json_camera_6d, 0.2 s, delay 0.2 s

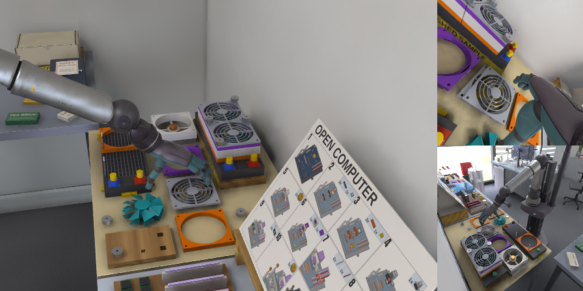R -102 94 1291, 3 88 47, 97 -14 20, 96, tips 15 -25 116, 21 118 116, 4 118 118, -13 118 115, -28 116 94. Base. Camera 848, 2 -84 -54
{"arm": {"position": [-0.102, 0.094, 1.291], "rotation": [-0.243, -0.450, 0.859, 0.970, -0.141, 0.201], "gripper": 0.096, "thumb": [0.015, -0.025, 0.116], "index": [0.021, 0.118, 0.116], "middle": [0.004, 0.118, 0.118], "ring": [-0.013, 0.118, 0.115], "little": [-0.028, 0.116, 0.094]}, "base": [0.000, 0.000, 0.000]}

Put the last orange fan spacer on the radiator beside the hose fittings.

{"arm": {"position": [-0.043, 0.159, 1.232], "rotation": [-0.242, -0.453, 0.858, 0.970, -0.139, 0.200], "gripper": 0.096, "thumb": [0.015, -0.025, 0.116], "index": [0.021, 0.118, 0.117], "middle": [0.004, 0.118, 0.118], "ring": [-0.013, 0.118, 0.115], "little": [-0.028, 0.116, 0.094]}, "base": [0.000, 0.000, 0.000]}
